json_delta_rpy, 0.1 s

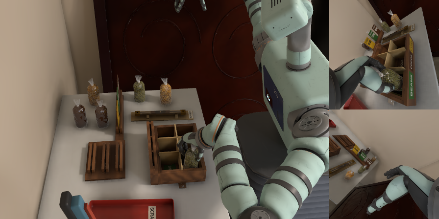R 334 -396 348, 0 0 -100, 100 0 0, 81, tips 13 -10 103, 18 89 104, 3 90 105. L 392 86 84, 1 0 -100, -71 71 0, 33, tips 12 -15 105, 18 -60 105, 4 -60 105. Base. Camera 545 837 923, -7 -76 -65, -100 9 0

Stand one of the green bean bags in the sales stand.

{"left": {"grip": 0.21}}
